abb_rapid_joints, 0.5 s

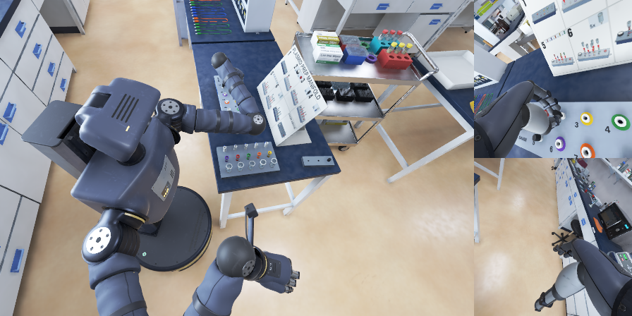R joints 105 53 -70 119 79 -98 62, 484 -200 1034, 0 0 -100, 100 0 0, 96, tips 15 -12 123, 21 106 124, 4 106 125, -13 107 122, -28 104 102. L joints 80 12 78 124 -53 -99 -73, 260 613 888, -1 0 -100, -58 -81 0, 5, tips 15 -35 124, 24 -56 125, 6 -54 125, -10 -43 56, -22 -42 51. Torso joints 542. Base. Camera 349 -263 1663, -1 51 -86, 98 17 9
T_ROB_R: MoveAbsJ [104.8,53.3,-70.3,118.5,79.2,-97.6,62.2], vmax, fine, tool0;
T_ROB_R: g_MoveTo 96.0;
T_ROB_R: Set_thumb [14.9,-12.0,123.1];
T_ROB_R: Set_index [21.1,105.6,124.2];
T_ROB_R: Set_middle [3.9,106.3,125.3];
T_ROB_R: Set_ring [-12.5,106.7,121.6];
T_ROB_R: Set_little [-28.1,104.4,102.2];
T_ROB_L: MoveAbsJ [79.6,12.4,77.7,124.1,-52.7,-98.7,-72.5], vmax, fine, tool0;
T_ROB_L: g_MoveTo 4.9;
T_ROB_L: Set_thumb [14.5,-35.2,124.0];
T_ROB_L: Set_index [23.6,-55.8,125.5];
T_ROB_L: Set_middle [5.7,-54.5,125.2];
T_ROB_L: Set_ring [-9.9,-42.8,56.0];
T_ROB_L: Set_little [-21.7,-41.8,50.9];
Set_torso [542.1];
Set_base [0.0,0.0,0.0];

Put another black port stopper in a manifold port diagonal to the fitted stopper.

T_ROB_L: MoveAbsJ [78.6,12.1,79.6,124.3,-51.1,-97.7,-72.8], vmax, fine, tool0;
T_ROB_L: g_MoveTo 0.0;
T_ROB_L: Set_thumb [16.4,-45.2,120.8];
T_ROB_L: Set_index [22.4,-48.8,123.4];
T_ROB_L: Set_middle [5.5,-50.4,123.1];
T_ROB_L: Set_ring [-10.2,-42.3,56.3];
T_ROB_L: Set_little [-21.3,-41.7,51.1];
